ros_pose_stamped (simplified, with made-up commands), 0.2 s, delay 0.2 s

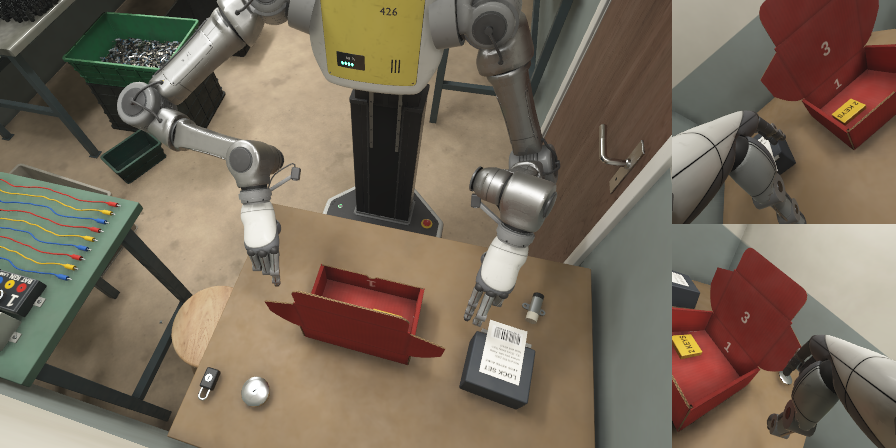R 593 -90 1014, 23 9 -97, 90 37 25, 40, tips 12 12 134, 16 89 135, 7 47 80, -11 44 71. L 524 334 973, 0 -1 -100, -99 13 0, 104, tips 9 10 133, 26 -110 136, 7 -113 135, -11 -43 71. Base. Camera 925 203 1808, -49 -21 -84, -28 96 -7
right_pose: {position: {x: 0.5934, y: -0.0896, z: 1.0140}, orientation: {x: 0.553, y: 0.824, z: 0.103, w: 0.069}}
right_gripper: {position: 0.0405}
right_thumb: {thumb_x: 0.0122, thumb_y: 0.0116, thumb_z: 0.1337}
right_index: {index_x: 0.0165, index_y: 0.0893, index_z: 0.1355}
right_middle: {middle_x: 0.0070, middle_y: 0.0473, middle_z: 0.0801}
right_ring: {ring_x: -0.0108, ring_y: 0.0437, ring_z: 0.0712}
left_pose: {position: {x: 0.5242, y: 0.3343, z: 0.9729}, orientation: {x: 0.660, y: -0.751, z: 0.002, w: 0.002}}
left_gripper: {position: 0.1037}
left_thumb: {thumb_x: 0.0087, thumb_y: 0.0105, thumb_z: 0.1329}
left_index: {index_x: 0.0258, index_y: -0.1104, index_z: 0.1355}
left_middle: {middle_x: 0.0066, middle_y: -0.1129, middle_z: 0.1352}
left_ring: {ring_x: -0.0110, ring_y: -0.0433, ring_z: 0.0711}
base: {forward: 0.0000, left: 0.0000, turn_left: 0.000}

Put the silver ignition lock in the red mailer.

right_pose: {position: {x: 0.5935, y: -0.0898, z: 1.0140}, orientation: {x: 0.553, y: 0.824, z: 0.103, w: 0.069}}
right_gripper: {position: 0.0404}
right_thumb: {thumb_x: 0.0129, thumb_y: 0.0118, thumb_z: 0.1337}
right_index: {index_x: 0.0165, index_y: 0.0894, index_z: 0.1355}
right_middle: {middle_x: 0.0067, middle_y: 0.0473, middle_z: 0.0798}
right_ring: {ring_x: -0.0108, ring_y: 0.0437, ring_z: 0.0714}
left_pose: {position: {x: 0.5210, y: 0.3419, z: 0.9719}, orientation: {x: 0.656, y: -0.755, z: 0.001, w: 0.003}}
left_thumb: {thumb_x: 0.0089, thumb_y: 0.0101, thumb_z: 0.1330}
left_index: {index_x: 0.0260, index_y: -0.1125, index_z: 0.1353}
left_middle: {middle_x: 0.0072, middle_y: -0.1126, middle_z: 0.1357}
left_ring: {ring_x: -0.0110, ring_y: -0.0436, ring_z: 0.0711}
base: {forward: 0.0001, left: 0.0000, turn_left: 0.000}
